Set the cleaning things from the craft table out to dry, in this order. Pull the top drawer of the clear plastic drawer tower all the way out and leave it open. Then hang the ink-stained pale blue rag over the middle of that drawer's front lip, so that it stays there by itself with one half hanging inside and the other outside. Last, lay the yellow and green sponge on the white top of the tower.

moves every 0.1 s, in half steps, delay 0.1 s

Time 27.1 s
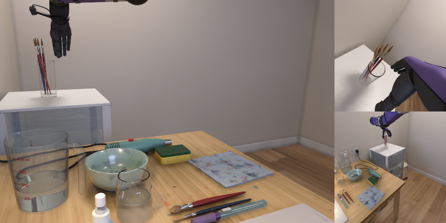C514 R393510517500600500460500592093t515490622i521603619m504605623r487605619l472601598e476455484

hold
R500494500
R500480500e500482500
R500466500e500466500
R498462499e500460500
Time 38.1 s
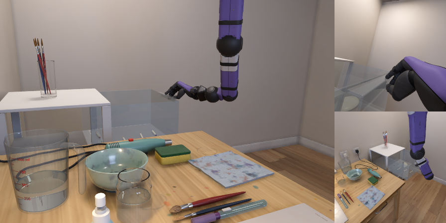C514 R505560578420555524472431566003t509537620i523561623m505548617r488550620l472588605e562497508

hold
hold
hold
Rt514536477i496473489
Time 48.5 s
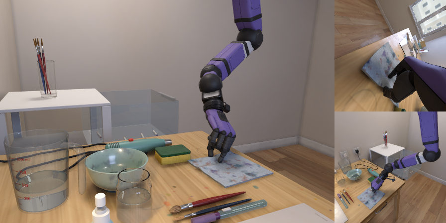C514 R540580433470594483549500413008t514528622i515567623m506536587r491531578l482532570e583492517

Rt501505500
Rt501505500i500500501
Rt501505500
Rt501505500
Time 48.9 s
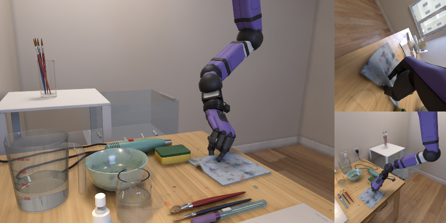C514 R540580433470594483549500413002t514533622i516563622m506536587r491531578l482532570e583492517

Rt501505500i500498500
Rt501505500i500496499
Rt501505500
Rt501505500
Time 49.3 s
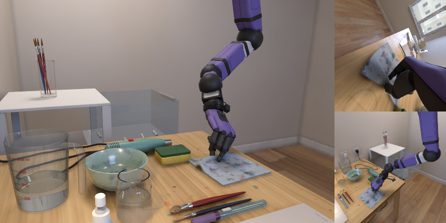C514 R540580433470594483549500413000t514537622i516562622m506536587r491531578l482532570e583492517

Rt502506499i500502500
Rt502507499
Rt502507499i500502501
Rt502507499i500502501
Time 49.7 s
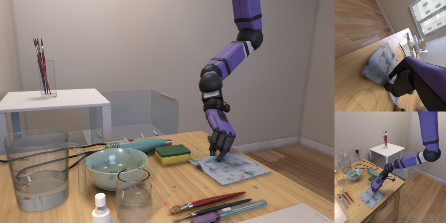C514 R540580433470594483549500413000t514539623i516564622m506537588r491531578l482532570e583492517

Rt502508499i500501500
R501504498i500497500
Ri500497500
Rt501509498i500499500
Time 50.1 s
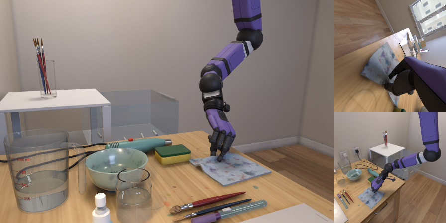C514 R540580433470594484549500413000t514539624i516564623m506538588r491531578l482532570e583492518

Ri500497500
Ri500495499
Ri501495499
hold
Rt501506498i500499500
Ri500501500
hold
Rt501505498i500496499
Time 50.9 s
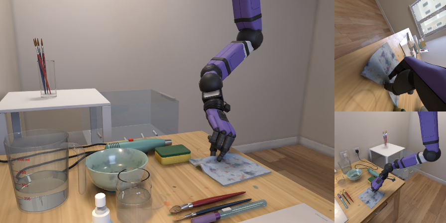C514 R540580433470594484549500413000t514539624i516564623m506538588r491531578l482532570e583492518

hold
Ri500497499
Rt502504498i500501500
Ri500502500
Rt502503499
Rt502510496i500498500m500499499
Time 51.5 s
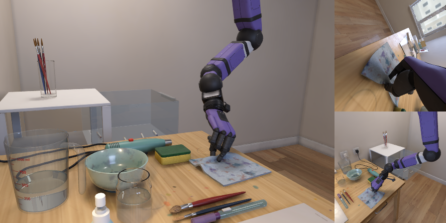C514 R540580433470594484549500413000t514539623i516565622m506537587r491531578l482532570e583492517

Rt505528486i504479494m500498496r500499497l501500498
Rt508541472i507463482r500499496l502499496
Rt508541469i508459477m500498496r500499496
Rm500498496r500499496l502500496
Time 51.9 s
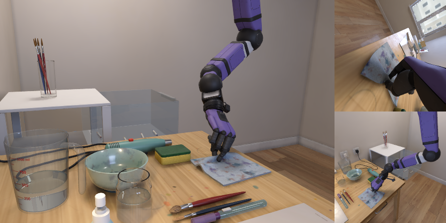C514 R540580433470594483549500413000t516545620i517561622m506537586r492530575l483531567e583492517

Rm500498496r500499496l501499496
Rm501498496r500499496l501499496
Rm501498496r500499496l501499496
Rr500499496l501500497
Rm500498496r500499496l501500498
R500496500r500499496l500501498
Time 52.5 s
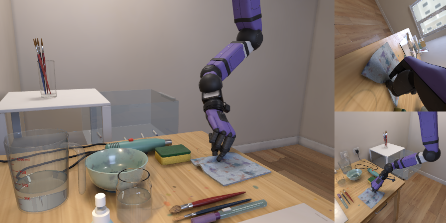C514 R540580433470594483549500413000t515546620i516561622m506538583r492528569l484530560e583492517

R500480500r500500496
R498462499500502500500t508538471i508460478m500498496l500501499
R495446494496504499500t506533478i506467485r500500497l500501498
R493436487493504496500t504526485i504475491m501499496r500500496l500500497
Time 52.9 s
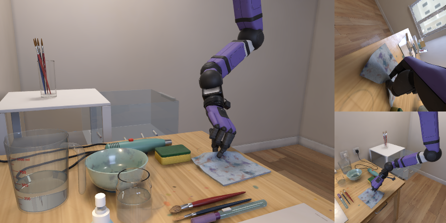C514 R540575433470594483548500412000t515546620i516562622m506537582r492528566l483531558e586491518

R487426475486508490500t503520490i503482494m501499496l500500498
R482420465481514486500t504524487i504477492m501499496l501500500
R478416462480516483500t504529482i504471488m500499496r500501499
R478416462480516483500t504532478i501466484m500499496
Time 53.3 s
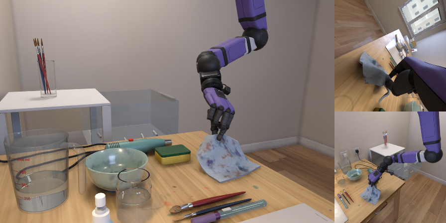C514 R538558427476594475540486410000t518546620i525562623m507537578r492528563l483531555e587492514

R477416459478516483500t505535475i497464482l500500502
R481418461478516483500t510537471i504459477
R480424462479516485500t511537471i506458476
R486438471483512486500l501500501
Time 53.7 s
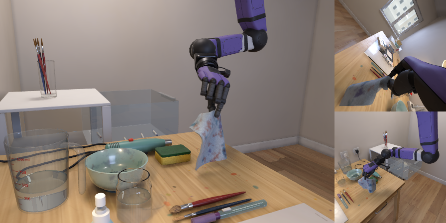C514 R534542419483592465528470409000t511548619i518562622m506537577r492529563l483531556e585493511

R491464482490506493500i507459477
Rt510531479i505466484l501500500
Rt508524486i503473490m501498498r499499498l500500499
Rt507517492i502482495
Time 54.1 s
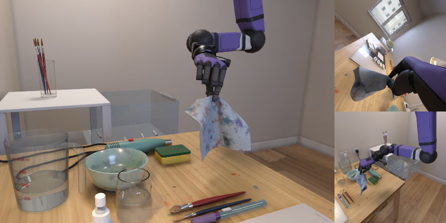C514 R532533415487590458521462410000t511548619i517562622m506537576r492529563l483531556e584493511

Ri501482494r500500499
Rt506520491i501479493l501500501
Rt507521490r500501500
Rl501500502
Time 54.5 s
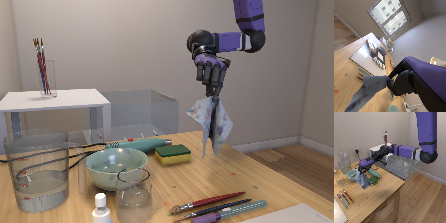C514 R532533415486590458521461410000t510547620i516562622m506537576r492528563l483531555e584493511

R489496509498506499500
R466486523498516499500
R442476539497526501500
R425470548496534501500
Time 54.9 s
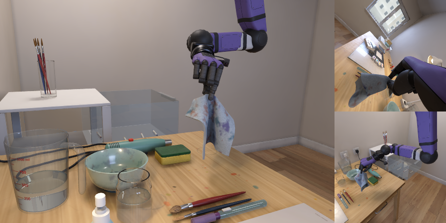C514 R527531418483589459514460409000t510547620i516562622m506537576r492529563l483531556e587493508

R418468554496536501500t509523488i504477492
R413466557497538501500t509528485i505472489
R413466559497540501500t510532481i506468486
R418468561496540501500t511535477i506463482
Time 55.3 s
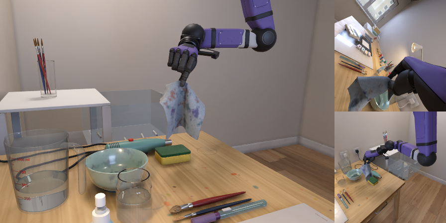C514 R508524430472588462489458410000t510547620i517562622m506537576r492529563l483531556e590492498

R421470566497538501500t512538473i507460479
R425472573497538501500t513541469i508456475
R429474581497540501500
R436478585500540500500
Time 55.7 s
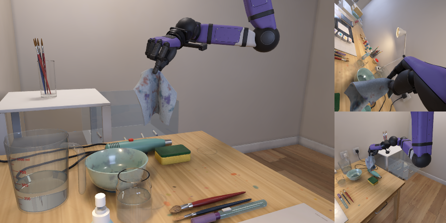C514 R491517446461587469464455418000t510548620i517561622m506537576r492529563l483531556e589492489

R443482591500538500500
R450486595500536500500
R455488599502536501500
R459490600502536501500
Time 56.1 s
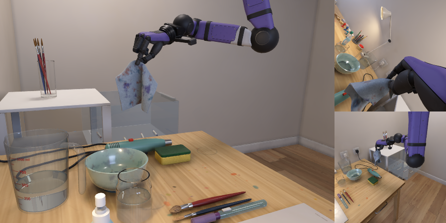C514 R479514466454587480443454432000t509548620i517561622m506537576r492529563l483531556e583493483

R464494602502536501500
R466496605502534501500
R469496606504534501500
R475496607504536499500
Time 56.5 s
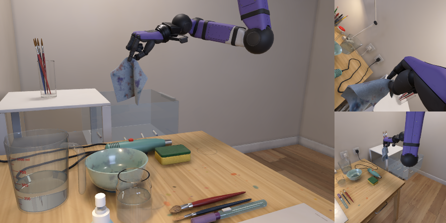C514 R470512489450587494427454449000t509548620i517560622m506537576r492529563l483531556e577494480

R488502607505536497500
R496504608505534497500t514541468
R505506606505534497500
R513510607507534498500
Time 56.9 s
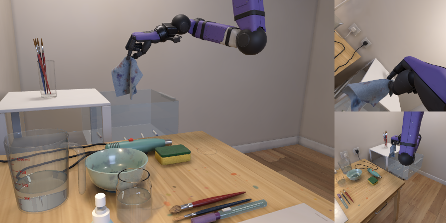C514 R468513514452587509416457468000t509548620i517560622m506537576r492529563l483531556e572495479

R524514606508534496500
R531516602508534494500t515542468
R536516599508532494500i508457474
R539518598508532494500
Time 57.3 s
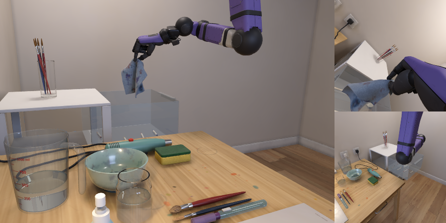C514 R474516537458588525409460488000t508548620i517559622m506537576r492529563l483531556e568495477

R536524595509528490500
R531534583509520486500
R526546566510510480500
R519558548510500476500
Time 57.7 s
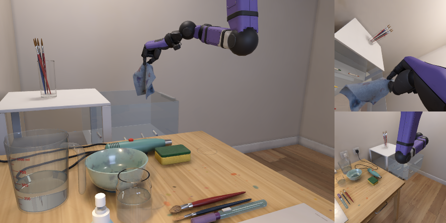C514 R481522557471589536405468503000t508548620i517559622m506537576r492529563l483531556e565496480

R518562537508494473500
R521560534508492473500
R533552529507492477500
R547538529503496484500
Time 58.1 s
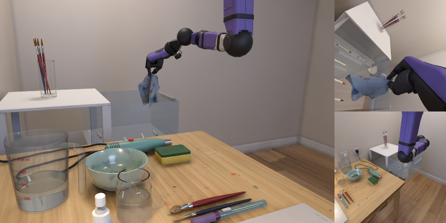C514 R487535565486590541401486497000t508548620i517559622m506537576r492529563l483531556e563497485

R560524531
R564514530501500498500t514539472i507461478
R565514526t512534479i505468485l501500500
R561518527t510527486i503476491r500500498l500500499
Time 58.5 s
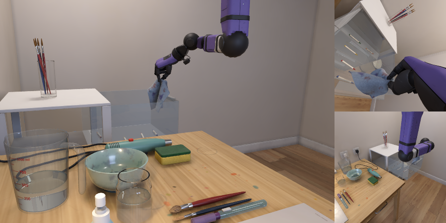C514 R500540572490590542401491495000t508547620i517559622m506537576r492529563l483531556e559497487

R550528522t511529484i504474489
R533538514t511530484r499500499l501500500
R522546509t510524489i503480493l501500501
R517546507
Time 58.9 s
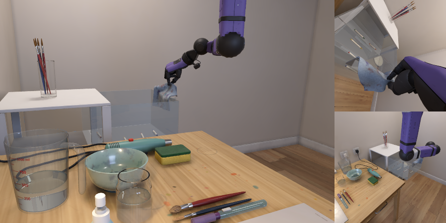C514 R509547576490590542401491495000t508546621i517559622m506537576r492529562l483531555e558498490

R511536505
Rl501500502
R500502500
hold
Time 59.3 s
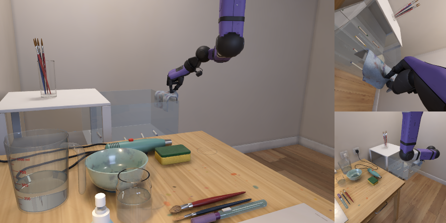C514 R511553577490590542401491496000t512547622i523559622m506537576r492529563l483531556e558498490

hold
Rr500500499
hold
hold
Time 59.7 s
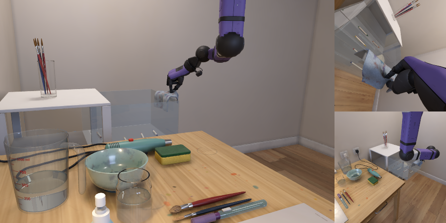C514 R511553577490590542400491496000t512547622i523559622m506537576r492529563l483531556e558498490

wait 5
Rm500499499l500500501
Rt505515492i496484494m500498500r500500502l500500502
Rt503497498i493498499m500499502r500499506l500500505
Rt503482501i493508501m500499507r499501508l500500508
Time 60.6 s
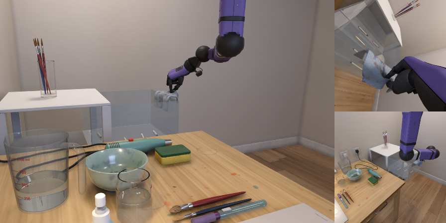C514 R511553577490590542400491496000t511546621i521559622m506537577r492529565l482531557e558498490

Rt506480501i496510501r499501507l500501511
Rt504482500i497511501r500501505
Rt501493500i499504500m500500505r500501503
Rt500499500r500501503
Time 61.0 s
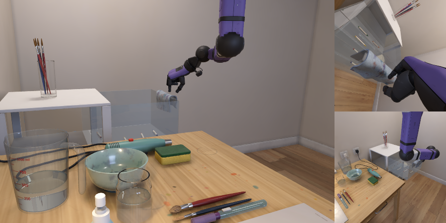C514 R511553577490590542400491496012t516525622i515569623m506536584r492530575l482531567e558498490

Ri500499500m500500502l500501502
Rr500501502l500501502
Rl500501502
hold
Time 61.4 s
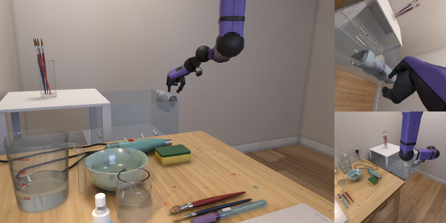C514 R511553577490590542400491496012t515526622i515569623m506536587r492531578l482532570e558498490

hold
hold
hold
hold
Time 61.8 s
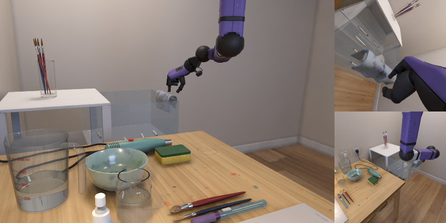C514 R511553577490590542400491496012t515526622i515569623m506536587r492531578l482532570e558498490

hold
R508476500
R515452500499502502500
R512442495500508508500
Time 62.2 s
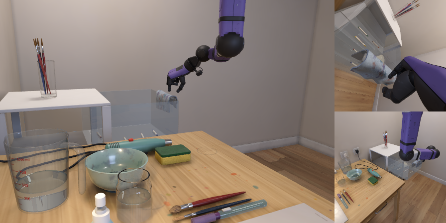C514 R512549577490590542401491496012t515526622i515569623m506536587r492531578l482532570e557498490

R505442485499516516500
R496446474499524523500
R487452467501524525500t499497500i500504500
R469462451497514522500t499488500i500512500
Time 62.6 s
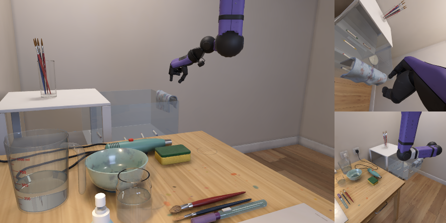C514 R512537573484589543403478509012t515526622i515569623m506536587r492531578l482532570e555496480

R452470437496502520500t499480500i500520499
R439484427494486513500t500479500i500521498
R432496422494474506500
R429500426494468505500
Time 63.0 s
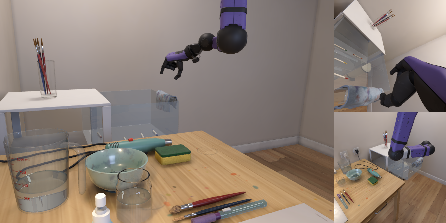C514 R501532559473588539406467507043t515505622i515590622m506536587r492531578l482532570e557494470

R428504421492466504500
R432504421493466502500
R436504417493466502500
R444508411495464503500
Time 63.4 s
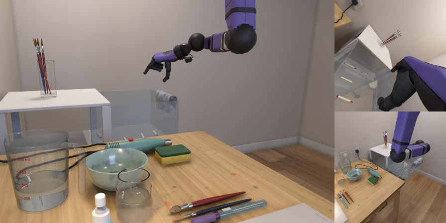C514 R486532541463589527407466485049t515501622i515594621m506536587r492531578l482532570e565494472

R451512407495464503500
R463514403496464501500
R472516399496462501500
R484520397496460501500
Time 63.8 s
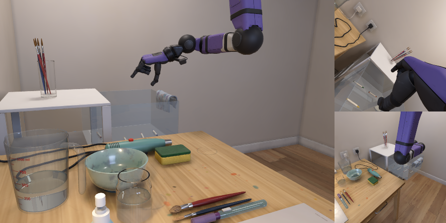C514 R476535520457589513414465462049t515501622i515594621m506536587r492531578l482532570e571494475

R494522398496462499500
R505524397498462499500
R513526397500462500500
R518526401501462498500
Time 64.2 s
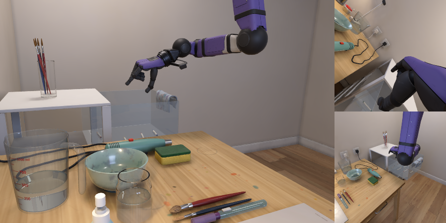C514 R475540497456590499428464440049t515501622i515594621m506536587r492531578l482532570e576494478

R523526405503462499500
R527526412504464499500
R531526420504464499500
R532526430506462502500
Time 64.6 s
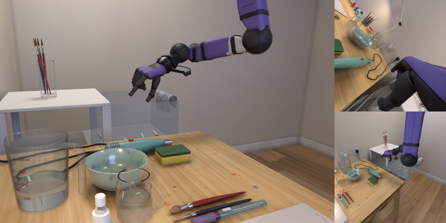C514 R480545478458590491445467424049t515501622i515594621m506536587r492531578l482532570e579494481

R534524437508462502500
R539524441510464503500
R540524445511464504500
R541524448511464504500
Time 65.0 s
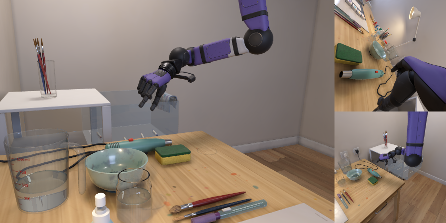C514 R489551462460590485472472408049t515501622i515594621m506536587r492531578l482532570e582494486

R542522452511466504500
R545524457511466504500
R544524459513464504500
R542522460513464504500
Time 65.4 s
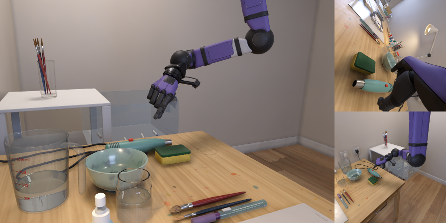C514 R498556452461591483498481402049t515501622i515594621m506536587r492531578l482532570e584494491

R544522459513466504500
R546522460513466504500
R546522460511466504500
R540520464511468504500
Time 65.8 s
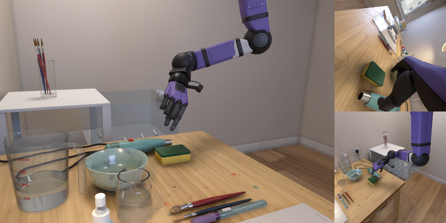C514 R508561443463591483524492403049t515501622i515594621m506536587r492531578l482532570e583494498

R535518469510472503500
R520510481505484504500
hold
hold
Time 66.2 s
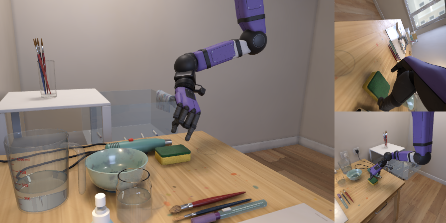C514 R514564438463591482540498408049t515501622i515594621m506536587r492531578l482532570e582495502

hold
R489520495t500501500
R480542490i500499500
R477546487500498500500
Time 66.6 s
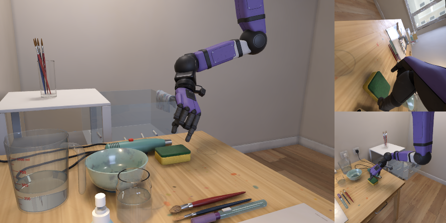C514 R512567437463591482539498408048t515502622i515594621m506536587r492531578l482532570e579495502

R482544490
R482540490i500501500
R487536494i500499501
R492520498i500499500
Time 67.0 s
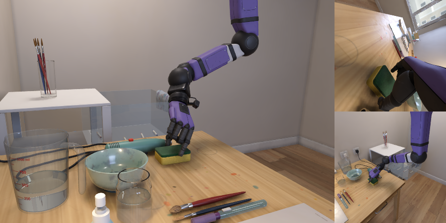C514 R508577435463591482540498408048t515502622i515594621m506536587r492531578l482532570e572497501

R498506499
hold
Rt500504500i500496501
Rt500512500i500488501
Ri500488501
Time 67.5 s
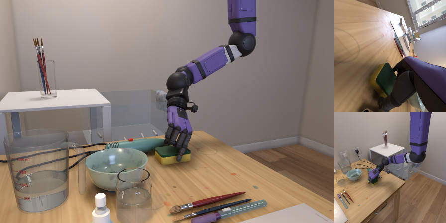C514 R508578434463591482540498408044t515504622i515590622m506536587r492531578l482532570e572497501

Rt500509500i500494501
Ri500493501
Rt500506500
Rt500506500i500496500
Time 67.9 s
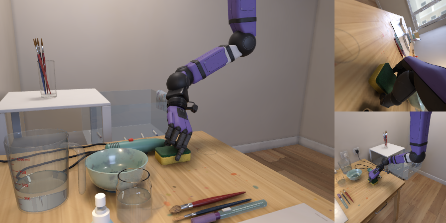C514 R508578434463591482540498408033t515512622i515583623m506536586r492531578l482532570e572497501

Rt500502500i500503500
Rt500503500
Rt501504499
Rt501505499
